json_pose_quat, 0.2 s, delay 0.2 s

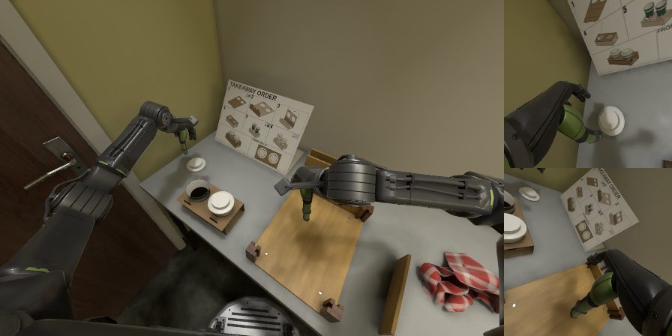R 394 -107 986, 0 0 -100, 99 14 0, 96, tips 15 -12 123, 24 105 124, 6 106 125, -10 40 66, -22 39 60. L 660 307 927, -1 0 -100, -100 2 1, 72, tips 15 -3 125, 24 -91 125, 6 -91 125, -10 -41 66, -22 -39 59. Base. Camera 103 7 1411, 67 5 -74, 8 -100 0
{"right": {"position": [0.394, -0.107, 0.986], "rotation": [0.000, -0.657, -0.754, 0.001], "gripper": 0.096, "thumb": [0.015, -0.012, 0.123], "index": [0.024, 0.105, 0.124], "middle": [0.006, 0.106, 0.125], "ring": [-0.010, 0.040, 0.066], "little": [-0.022, 0.039, 0.060]}, "left": {"position": [0.660, 0.307, 0.927], "rotation": [0.003, 0.700, -0.714, -0.003], "gripper": 0.072, "thumb": [0.015, -0.003, 0.125], "index": [0.024, -0.091, 0.125], "middle": [0.006, -0.091, 0.125], "ring": [-0.010, -0.041, 0.066], "little": [-0.022, -0.039, 0.059]}, "base": [0.000, 0.000, 0.000]}

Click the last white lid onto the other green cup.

{"right": {"rotation": [0.001, -0.657, -0.754, 0.002], "index": [0.024, 0.105, 0.125], "middle": [0.006, 0.105, 0.125], "little": [-0.021, 0.039, 0.060]}, "left": {"position": [0.662, 0.308, 0.861], "rotation": [-0.001, 0.700, -0.714, -0.003], "index": [0.024, -0.090, 0.125], "middle": [0.006, -0.090, 0.125], "little": [-0.021, -0.039, 0.059]}}
